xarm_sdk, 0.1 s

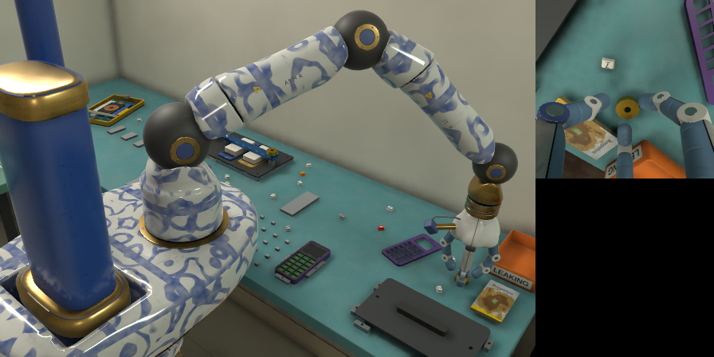R 438 -398 832, 0 0 -100, 97 23 0, 38, tips 0 -27 147, 23 13 146, -23 13 147. Base. Camera -438 -591 1516, 67 54 -51, 64 -77 2
arm.set_servo_cartesian([437.9, -398.3, 831.5, 179.9, -0.3, 103.2])
arm.set_gripper_position(226)
arm.move_thumb(0.0, -27.3, 146.8)
arm.move_index(23.1, 13.3, 146.5)
arm.move_middle(-23.2, 13.4, 146.7)
base.move(0.0, 0.0, 0.0)

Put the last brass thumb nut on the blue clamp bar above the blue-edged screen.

arm.set_servo_cartesian([441.0, -398.2, 821.9, 180.1, -0.3, 103.5])
arm.set_gripper_position(228)
arm.move_thumb(0.0, -27.1, 147.1)
arm.move_index(23.0, 13.3, 146.5)
arm.move_middle(-23.7, 13.6, 146.5)
base.move(0.3, 0.0, 0.0)
